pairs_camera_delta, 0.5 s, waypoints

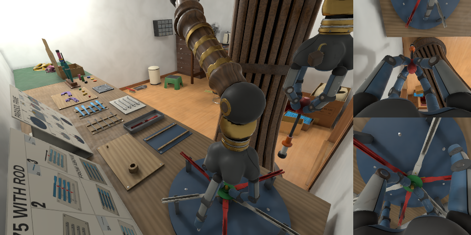R 143 212 459, 5 85 53, 69 35 -63, 17, tips 0 -19 162, 121 0 175, 0 18 161, -121 0 175. L 364 -39 453, 5 85 53, -100 2 6, 19, tips 0 18 179, 19 0 178, 0 -20 179, -19 0 179. Base. Camera 484, -5 -85 -53

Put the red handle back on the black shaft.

R: position x=+0 y=+1 z=+1 rotation rx=-0.1 ry=+0.0 rz=+0.0 grip=+6 thumb thumb_x=+0 thumb_y=-3 thumb_z=+0 index index_x=+1 index_y=+0 index_z=+0 middle middle_x=+0 middle_y=+3 middle_z=+0 ring ring_x=+0 ring_y=+0 ring_z=+0 | L: position x=+0 y=+0 z=+0 grip=-15 thumb thumb_x=+2 thumb_y=-14 thumb_z=-8 index index_x=-22 index_y=-1 index_z=-13 middle middle_x=+0 middle_y=+24 middle_z=-14 ring ring_x=+21 ring_y=-1 ring_z=-12 | base forward=+0 left=+0 turn_left=+0.0
